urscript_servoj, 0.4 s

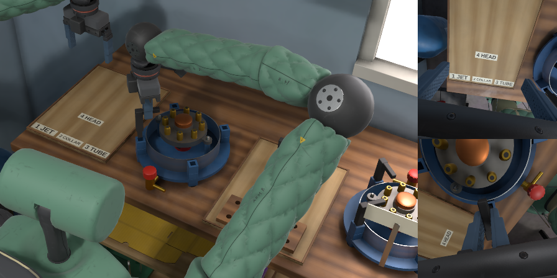R joints 139 18 -107 112 -46 76 -51, 532 108 164, 0 0 -100, -74 -67 0, 11. L joints 133 60 -100 112 120 -106 52, 606 329 222, 0 0 -100, -5 -100 0, 110. Torso joints 329. Camera -453 -546 1188, 65 32 -69, 47 -88 4
servoj([2.4259, 0.3161, -1.8590, 1.9551, -0.8051, 1.3335, -0.8868]) # right
rq_move(229) # right
servoj([2.3141, 1.0515, -1.7522, 1.9618, 2.0867, -1.8517, 0.9003]) # left
rq_move(0) # left
set_torso([0.329])

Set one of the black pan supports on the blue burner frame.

servoj([2.4245, 0.3191, -1.8594, 1.9590, -0.8069, 1.3321, -0.8860]) # right
rq_move(254) # right
